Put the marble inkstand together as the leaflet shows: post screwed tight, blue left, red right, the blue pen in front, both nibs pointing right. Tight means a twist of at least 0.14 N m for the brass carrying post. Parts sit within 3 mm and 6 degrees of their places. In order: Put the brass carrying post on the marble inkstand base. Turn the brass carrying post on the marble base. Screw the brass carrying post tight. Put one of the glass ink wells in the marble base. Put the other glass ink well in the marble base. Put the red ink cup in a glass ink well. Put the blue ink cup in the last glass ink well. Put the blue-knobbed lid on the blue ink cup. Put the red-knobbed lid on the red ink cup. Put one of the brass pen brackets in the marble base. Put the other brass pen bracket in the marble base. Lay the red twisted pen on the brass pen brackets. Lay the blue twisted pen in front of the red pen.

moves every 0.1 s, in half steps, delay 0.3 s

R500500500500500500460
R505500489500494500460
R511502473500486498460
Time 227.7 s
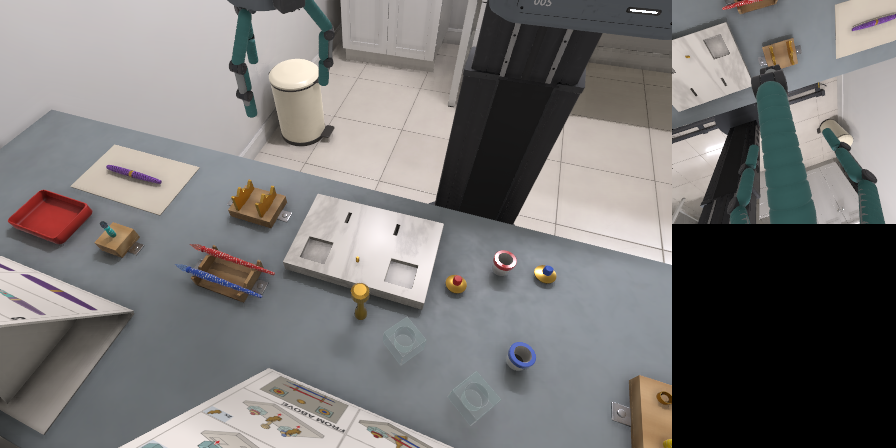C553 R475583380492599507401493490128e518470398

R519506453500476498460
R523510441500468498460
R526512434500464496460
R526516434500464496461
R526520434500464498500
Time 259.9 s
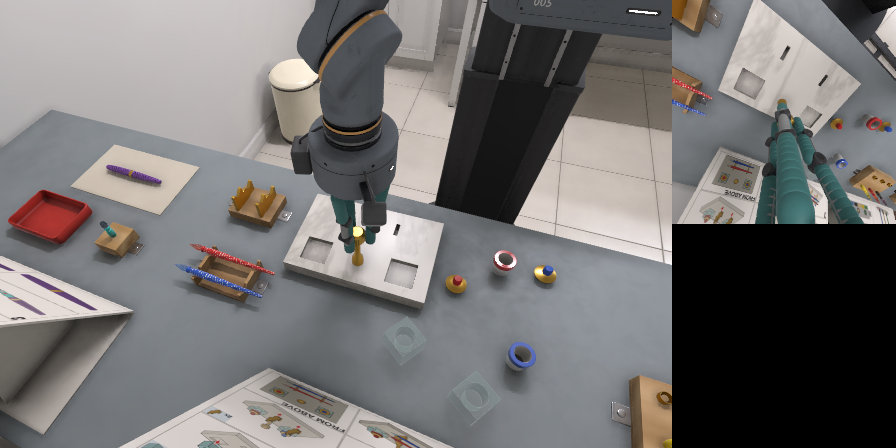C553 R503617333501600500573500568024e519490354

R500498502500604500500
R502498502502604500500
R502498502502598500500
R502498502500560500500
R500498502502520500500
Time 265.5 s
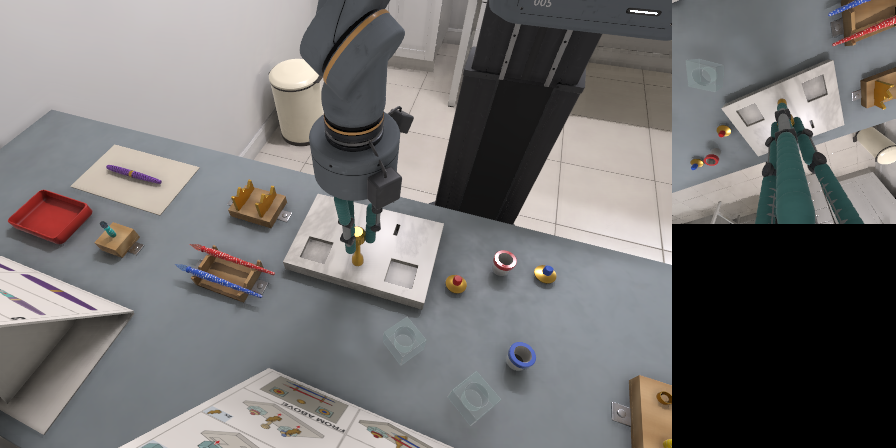C553 R503617333500600501402500519024e520492356

R500500502500602500500
R502500502500602500500
R502500502500600500500
R502500502500602500500
R500500502500604500500
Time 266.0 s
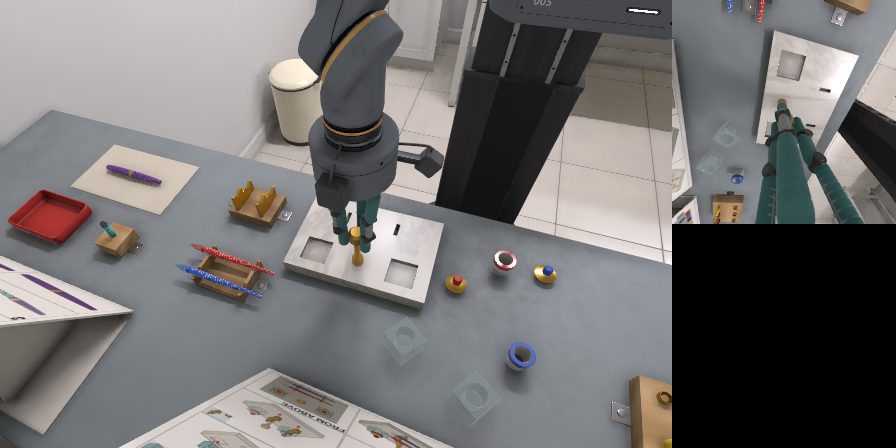C553 R503617333500600501458499591025e519491356

R502500502500604500500
R500500502500602502500
R502500502502596500500
R502500502500560500500
R502500502500522500500
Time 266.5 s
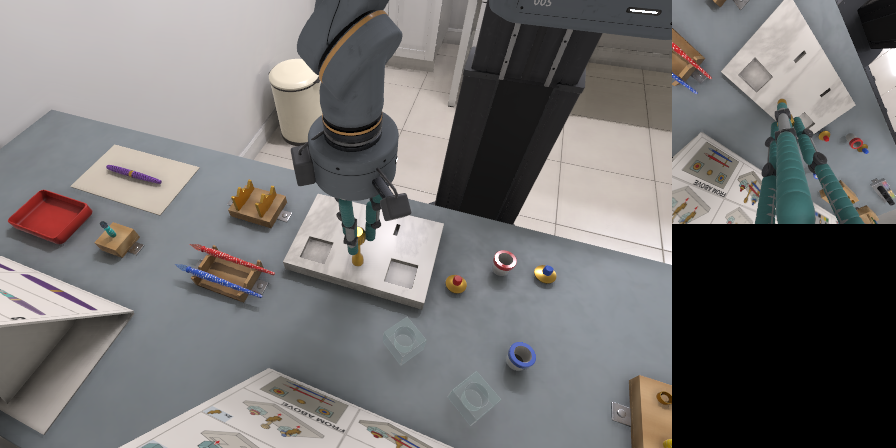C553 R503617333500600500550500587025e520490354

R502500502500506500500
hold
R502498502502502500510
hold
hold
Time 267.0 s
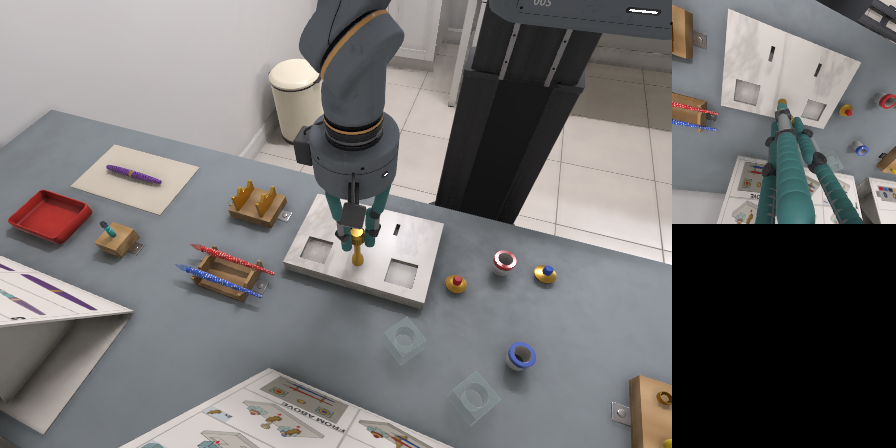C553 R503617333500600500577500564025e520490353

hold
R498498498
hold
R500494500
R500482500
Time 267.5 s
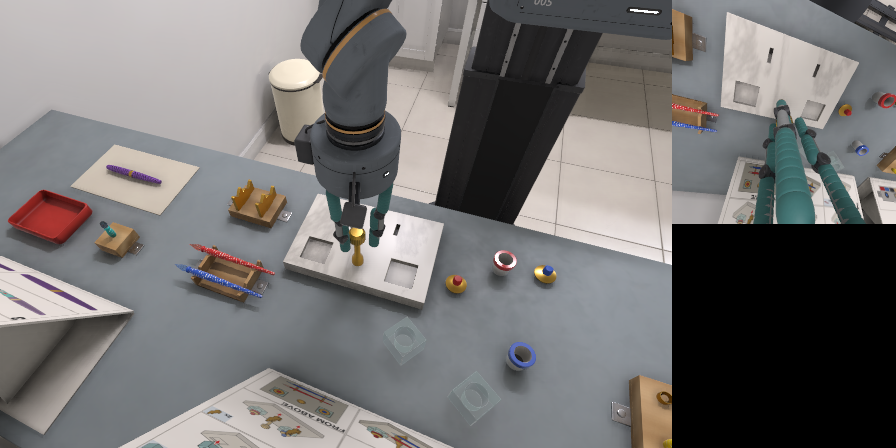C553 R504617333500600501578499563035e520490353

R500470500
R500464500
R500464500
R500478500
hold
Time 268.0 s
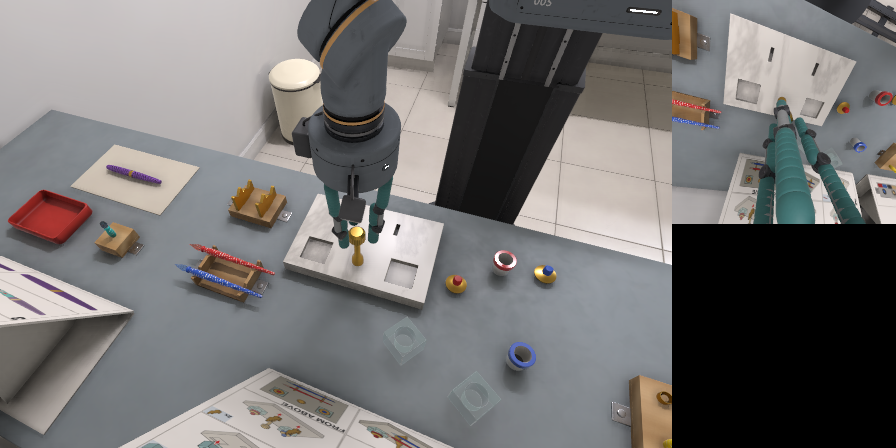C553 R503612333500600501578500563035e522486356

hold
hold
hold
R500494500
R500484500e497486506
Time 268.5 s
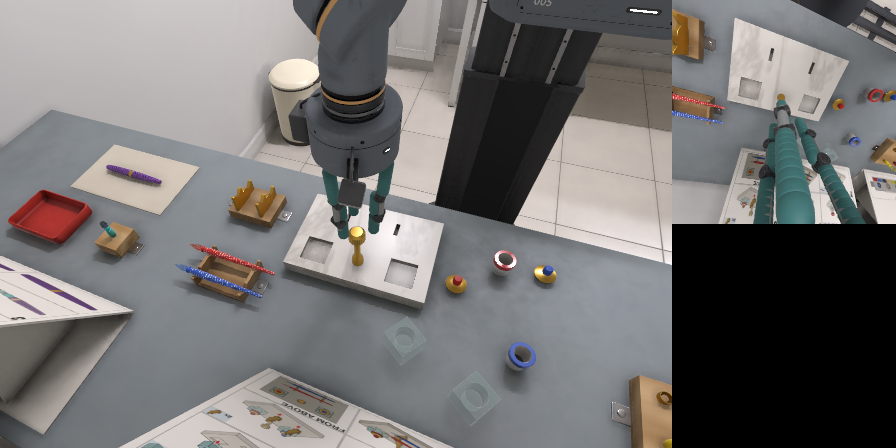C553 R503608333500600501578499563035e523484357

R500470500e497470504
R500456502e498456502
R502446500e502450504
R500446500e502448504
R500452500e500452502
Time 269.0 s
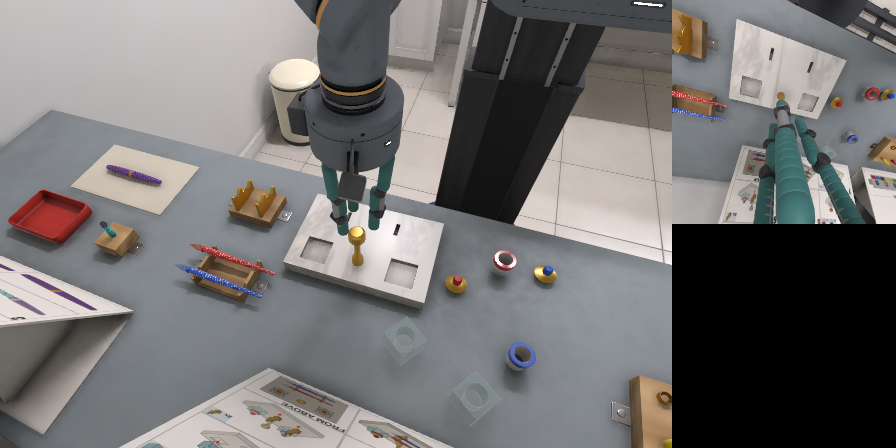C553 R503603333500600501578499563035e523478358

R500456500e500456500
R498456500e500456500
R500462500e498460498
R500472500e495468495
Re495484495
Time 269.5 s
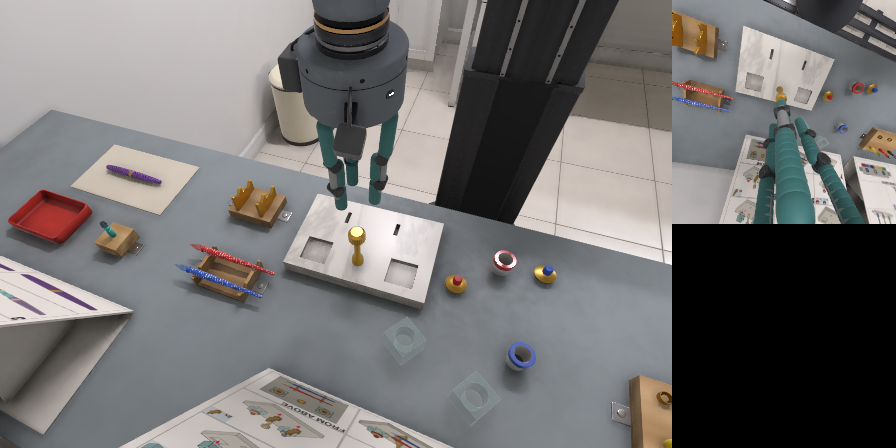C553 R503589333500600501578499563035e523465358

hold
hold
hold
hold
R514506480490502503540
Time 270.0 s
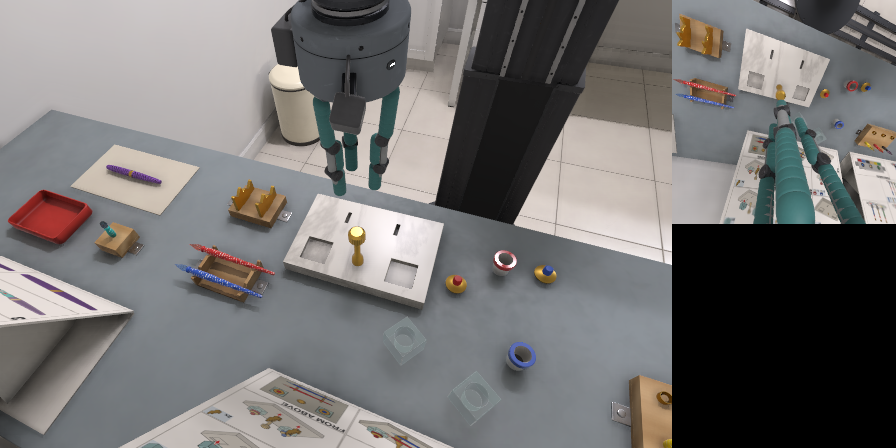C553 R503585333500600501578499563035e522461357

R524514463483502506540
R527520460481502508540
R524526463481504510537
R518528468481504510500
R518534466481504512500
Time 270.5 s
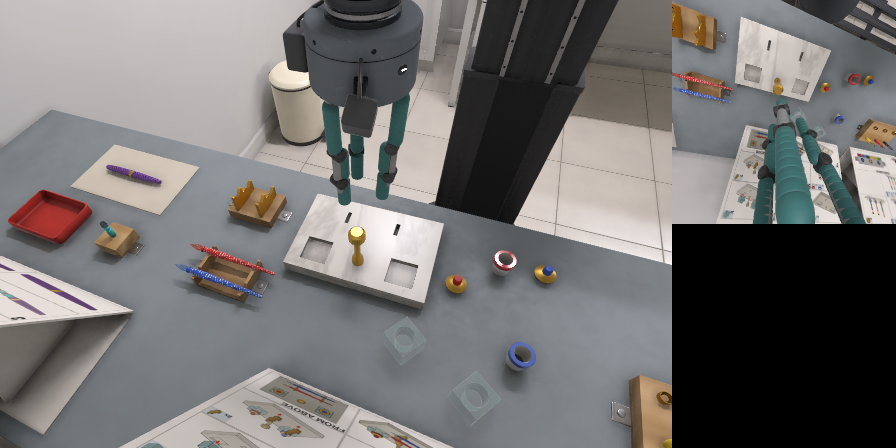C553 R507587328497600493578507562045e525461355

R523546461478504519500
R531556454475504523500
R532562452475506525500
R528564452479508529500
R527564456482508532500
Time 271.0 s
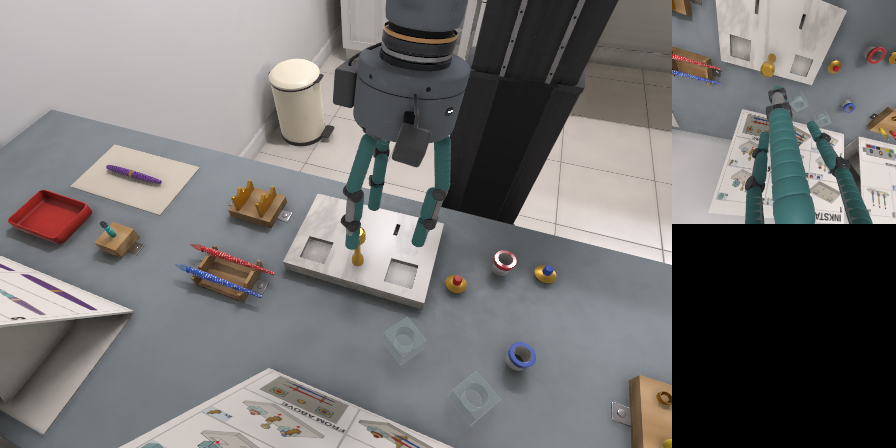C553 R513597318483595475578529556079e532472350

R525562459486508534500
R524562463488508536500
R522556469492508533500
R517546476495508527500
R512532482496506521500
